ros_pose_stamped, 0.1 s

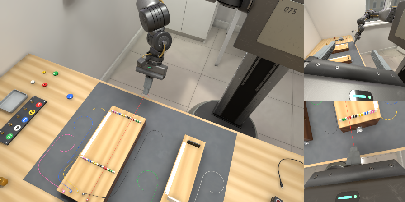R 450 -398 892, 50 6 -86, 13 -99 0, 0. L 464 151 1141, -6 -100 -7, -94 8 -32, 110. Camera 880 -149 1536, -51 -26 -82, -51 86 4
right_pose: {position: {x: 0.4496, y: -0.3979, z: 0.8921}, orientation: {x: -0.963, y: -0.063, z: -0.261, w: 0.017}}
right_gripper: {position: 0.0000}
left_pose: {position: {x: 0.4643, y: 0.1509, z: 1.1405}, orientation: {x: 0.407, y: -0.608, z: 0.542, w: 0.414}}
left_gripper: {position: 0.1100}

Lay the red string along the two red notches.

right_pose: {position: {x: 0.4486, y: -0.3973, z: 0.8767}, orientation: {x: -0.963, y: -0.063, z: -0.260, w: 0.017}}
left_pose: {position: {x: 0.4645, y: 0.1509, z: 1.1405}, orientation: {x: 0.407, y: -0.608, z: 0.542, w: 0.414}}
